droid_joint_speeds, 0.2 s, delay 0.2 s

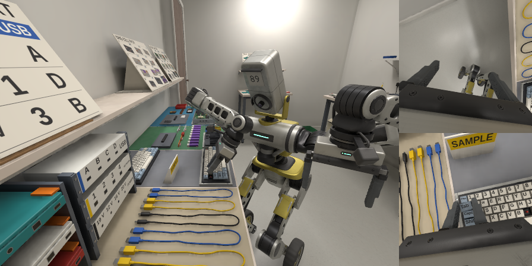R joints 127 7 -105 100 -79 99 132, 413 -43 864, 37 -40 -84, -73 -68 0, 27. L joints 150 55 -126 90 -59 106 -140, 400 340 953, 0 0 -100, 19 -98 0, 110. Torso joints 165. Base. Camera 865 384 1239, -64 -68 -35, -72 69 -4

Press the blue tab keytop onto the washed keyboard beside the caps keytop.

[0.00, 0.01, 0.00, 0.01, 0.00, 0.00, 0.00, 0.79, 0.00, 0.00, 0.00, 0.00, 0.00, 0.00, 0.00, 0.00, 0.000, 0.000, 0.000, 0.00]
